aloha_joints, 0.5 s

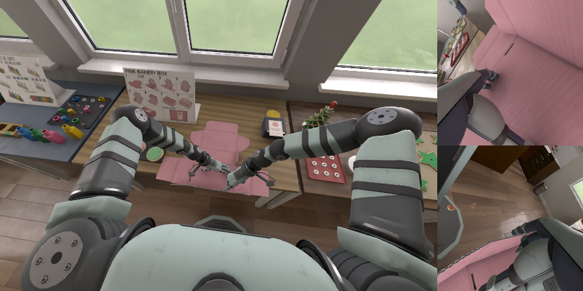R joints 105 22 39 116 11 -17 -123, 314 -35 104, 0 3 -100, -51 86 3, 60, tips 11 -10 103, 13 89 104, 5 36 63, -8 34 56. L joints 91 17 26 92 -8 -9 -106, 405 62 -4, 1 1 -100, 4 100 1, 81, tips 13 32 89, 15 -112 88, 4 -117 87, -11 -111 88. Torso joints 760. Base. Head 7 58. Camera 121 9 738, 52 7 -85, 12 -99 0
[1.589, 0.291, 0.461, 1.611, -0.146, -0.160, -1.848, 1.00, 0.013, 0.032, 0.089, 0.015, -0.112, 0.088, 0.004, -0.117, 0.087, -0.011, -0.111, 0.088, 1.830, 0.388, 0.682, 2.022, 0.190, -0.288, -2.144, 0.75, 0.011, -0.010, 0.103, 0.013, 0.089, 0.104, 0.005, 0.036, 0.063, -0.008, 0.034, 0.056, 0.760, 0.000, 0.000, 0.000, 0.125, 1.013]

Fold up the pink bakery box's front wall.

[1.572, 0.264, 0.452, 1.596, -0.118, -0.150, -1.841, 1.00, 0.013, 0.030, 0.090, 0.025, -0.104, 0.094, 0.002, -0.094, 0.098, -0.010, -0.111, 0.088, 1.832, 0.392, 0.680, 2.022, 0.189, -0.293, -2.146, 0.75, 0.013, -0.010, 0.104, 0.013, 0.089, 0.104, 0.005, 0.036, 0.063, -0.008, 0.033, 0.056, 0.759, 0.000, 0.000, 0.000, 0.124, 1.012]
